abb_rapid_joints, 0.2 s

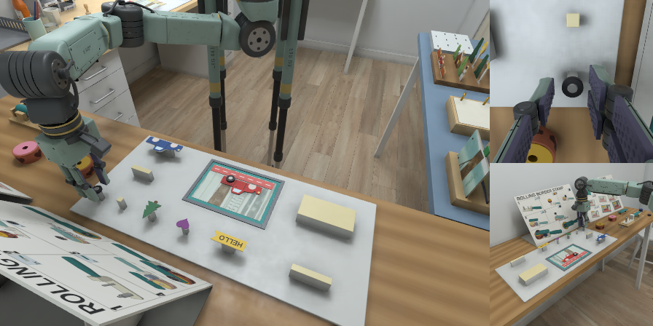R joints 74 99 -85 78 -82 96 -63, 716 -338 48, 0 0 -100, 92 -39 0, 33. Torso joints 576. Base. Camera 1110 -30 496, -72 1 -69, 0 100 2
MoveAbsJ [74.1,99.3,-85.5,77.9,-81.8,96.4,-62.6], vmax, fine, tool0;
g_MoveTo 32.9;
Set_torso [576.4];
Set_base [0.0,0.0,0.0];

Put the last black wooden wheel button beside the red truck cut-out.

MoveAbsJ [73.9,99.3,-85.5,77.5,-81.8,96.5,-62.8], vmax, fine, tool0;
g_MoveTo 15.9;
Set_base [0.1,0.0,0.0];
